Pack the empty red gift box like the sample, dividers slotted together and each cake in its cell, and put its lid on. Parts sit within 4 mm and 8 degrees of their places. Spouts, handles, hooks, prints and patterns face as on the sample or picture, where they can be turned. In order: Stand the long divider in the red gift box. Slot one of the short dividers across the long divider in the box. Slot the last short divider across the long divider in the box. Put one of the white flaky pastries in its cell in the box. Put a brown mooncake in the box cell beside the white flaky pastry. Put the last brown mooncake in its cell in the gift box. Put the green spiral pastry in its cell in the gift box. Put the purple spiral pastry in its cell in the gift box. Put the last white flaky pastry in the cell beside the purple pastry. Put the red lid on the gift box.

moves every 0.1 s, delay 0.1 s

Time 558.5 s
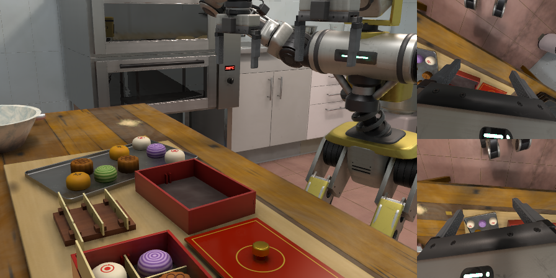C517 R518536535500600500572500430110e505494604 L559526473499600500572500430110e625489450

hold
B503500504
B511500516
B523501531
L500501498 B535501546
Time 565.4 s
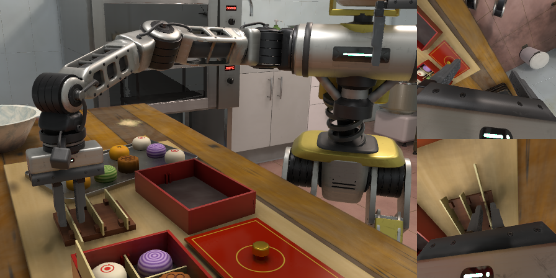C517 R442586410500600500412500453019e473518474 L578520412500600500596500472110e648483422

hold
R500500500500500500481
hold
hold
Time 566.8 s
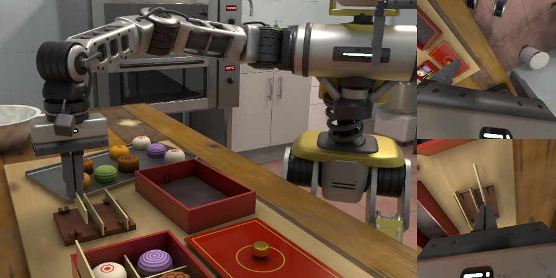C517 R446573412500600500411500454002e470510480 L578520412500600500596500472110e648483422

R545497526500503500500
R546500527500503499500
R547500527500502499500
R548500527501502499500
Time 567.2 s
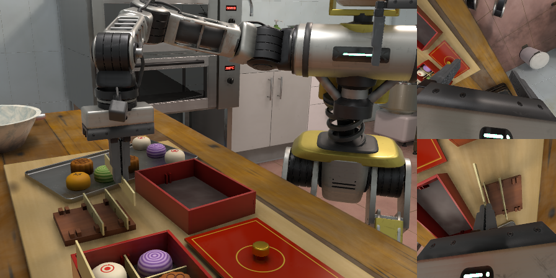C517 R464571422499600500410499457002e464507494 L578520412500600500596500472110e648483423

R548500527501503499500
R545503526500503499500
R542506524500502500500
R533509518501502500500
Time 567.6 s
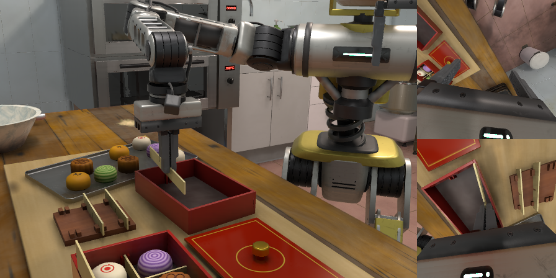C517 R483572434500600499408499460002e462507502 L578520412500600500596500472110e648483422

R520512511
R509510505
R503505502500500499500
hold
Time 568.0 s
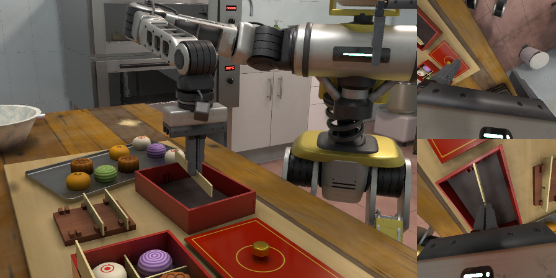C517 R493576439499600500407500462002e462508503 L578520412500600500596500472110e648483422

hold
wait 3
R499502500
R499504500
R500507500e501498498
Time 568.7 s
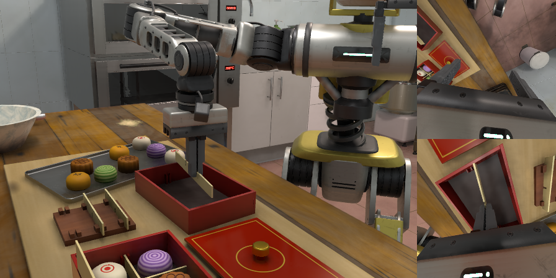C517 R493576439500600500407500462002e462509503 L578520412500600500596500472110e648483422

R500509500
R501508500500495500500
R501507501500489500500
R502506501500486500500
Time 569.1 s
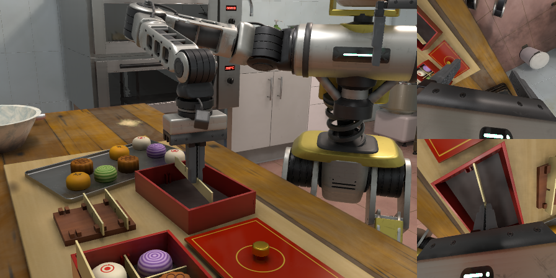C517 R493579439500600500408500460002e462509502 L578520412500600500596500472110e648483423

R502506501500487500500
R501506501
R500508500
R500510500500500500500
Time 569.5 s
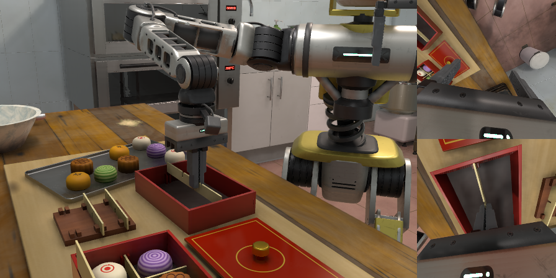C517 R494582440500600500416500445002e462510502 L578520412500600500596500472110e648483423

R500511500
R500512500e499509498
R500512500
R500508501
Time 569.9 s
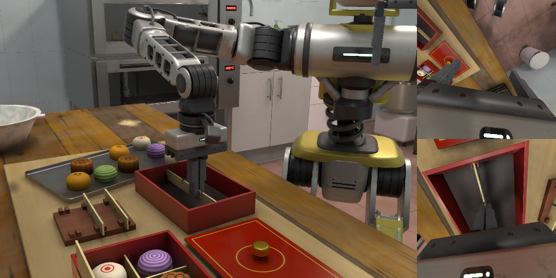C517 R494587440500600500417500445002e462512501 L578520412500600500596500472110e648483423

hold
hold
hold
R500500500
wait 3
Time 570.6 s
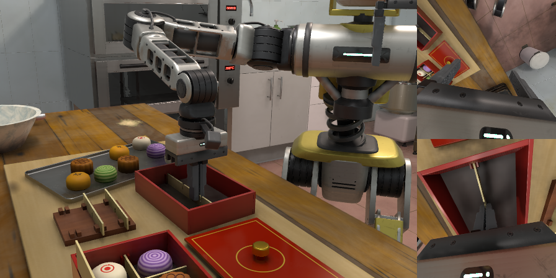C517 R494588440500600500416500445002e462513501 L578520412500600500596500472110e648483422

R500500500500500500516
hold
hold
hold
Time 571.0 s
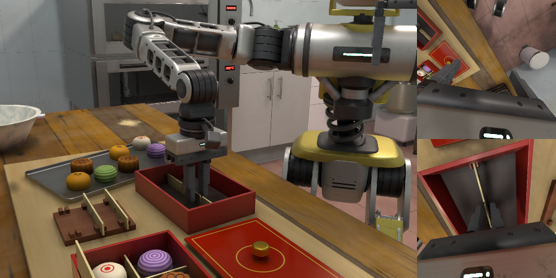C517 R494588440500600500416500445018e462513501 L578520412500600500596500472110e648483423

R500496500
R500485500
R498473499
R493463496
R482465491500501500500
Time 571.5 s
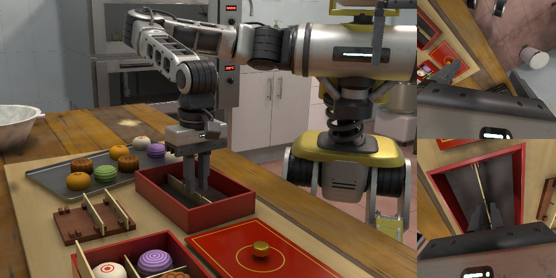C517 R494584440500600500416500445018e461511502 L578520412500600500596500472110e648483423

R467478482500503500500
R456492475500503500500
R452499472500503500500e504496484
R452502473500503500500
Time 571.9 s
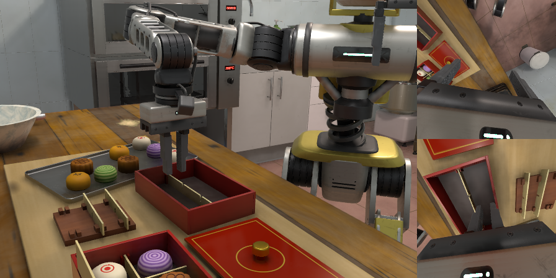C517 R481572433500600500415500448018e462510502 L578520412500600500596500472110e648483423

R455506475500503501500
R463512479500503501500
R476516486
R489515493499501501500
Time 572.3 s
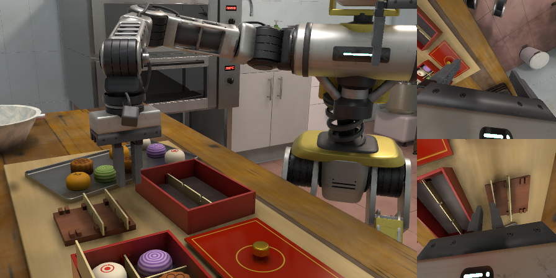C517 R464574423500600500413500451018e464510494 L578520412500600499596500472110e648483423

R496509498
hold
hold
hold
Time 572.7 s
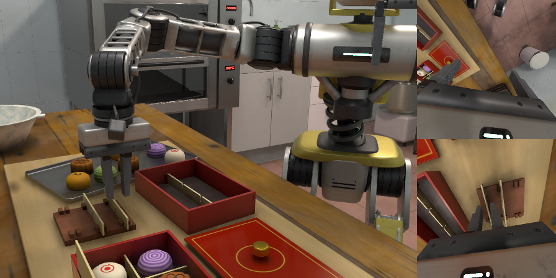C517 R460578421500600500412500452018e464511492 L578520412500600500596500472110e648483423

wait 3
R501509500
R501518500500500499500
R501521500
R500516500
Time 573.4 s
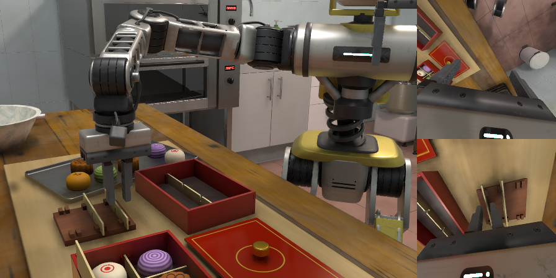C517 R460582421500600500412500452018e464513491 L578520412500600500596500472110e648483423

R500508500
R500503500
hold
R500500500500500500482
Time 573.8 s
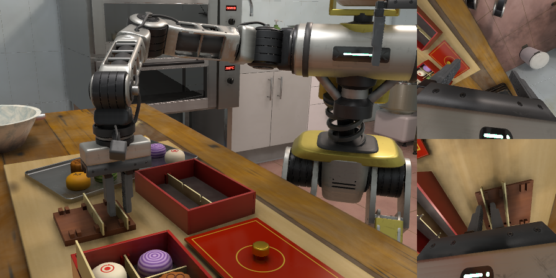C517 R460586421500600500412500452018e464514491 L578520412500600500596500472110e648483422

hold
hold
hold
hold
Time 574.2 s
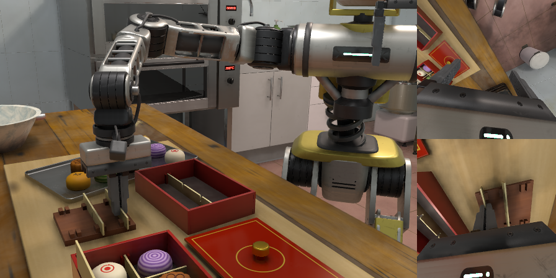C517 R460587421500600500412500452002e464514491 L578520412500600500596500472110e648483422

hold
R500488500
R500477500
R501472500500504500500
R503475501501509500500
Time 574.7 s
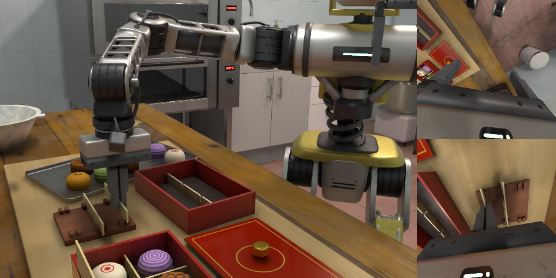C517 R460583421500600499412500452002e464513492 L578520412500600500596500472110e648483422

R508479503501514500500
R514484505500517500500
R518490506500519500500e499493508
R520495507500520500500e500492505
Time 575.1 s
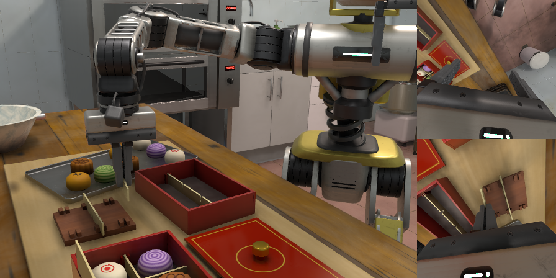C517 R463573422500600500405500469002e464510494 L578520412500600500596500472110e648483422

R521498507500520500500
R521499508500519500500
R521500508500519499500
R521501507500520499500
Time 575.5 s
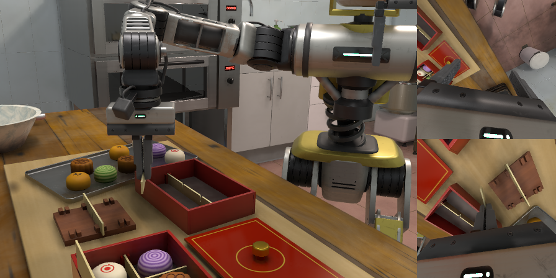C517 R472571425500600500400500498002e464507496 L578520412500600500596500472110e648483423

R521500507501520500500
R521500507501520500500
R521501507500520500500
R521502507500520500500
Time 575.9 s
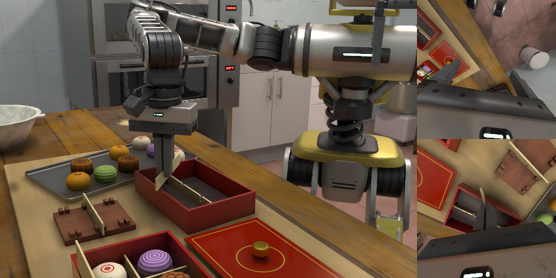C517 R481571428500600500404500526002e464507497 L578520412500600500596500472110e648483423

R521503508500520500500
R520506507500519500500
R516509506500518499500
R511511504500515499500e501498498
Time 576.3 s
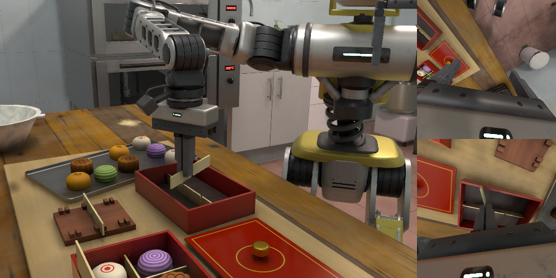C517 R490573431500600500415500553002e464506497 L578520412500600500596500472110e648483423

R506508502500509500500
hold
hold
hold
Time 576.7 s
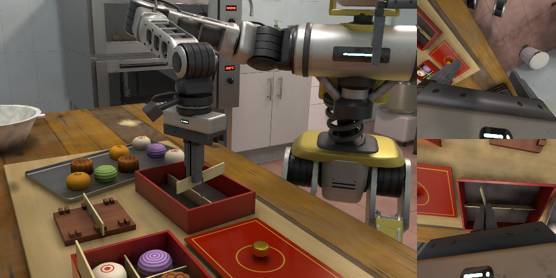C517 R493576432500600500424500565002e464506497 L578520412500600500596500472110e648483423

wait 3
R499502500500501500500
R498505500
R498508501
R499509501500501500500
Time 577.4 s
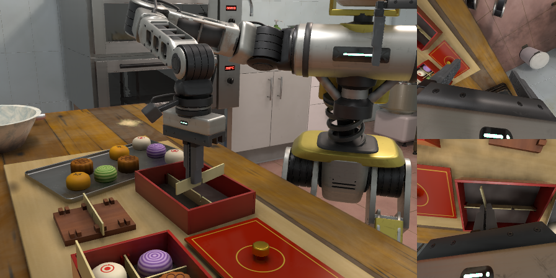C517 R493576432500600500424500565002e464506497 L578520412500600500596500472110e648483422

R499508501500508500500
R498507501500515500500
R498506502500518500500
R498505503500517500500
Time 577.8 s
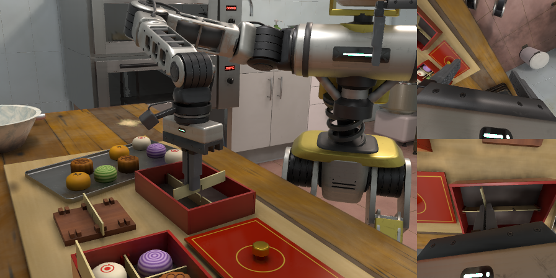C517 R492580433500600500432500573002e464508497 L578520412500600500596500472110e648483422

R499506502500511500500
R500508501
R500510500
R500510500
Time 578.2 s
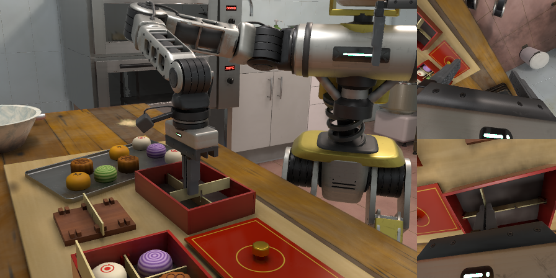C517 R491583434500600500445500584002e463509497 L578520412500600500596500472110e648483423

R500512500e499508498
R500514500e498510500
R499510500
hold
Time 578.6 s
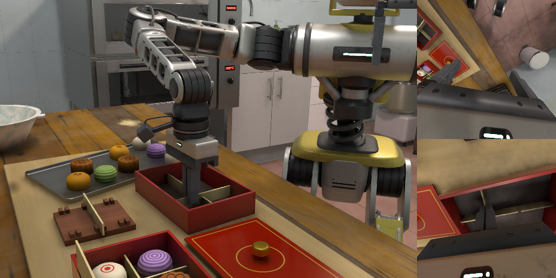C517 R491587433500600500445500583002e463511496 L579520412500600500596500472110e648483423

R500502500
hold
R500500500
hold
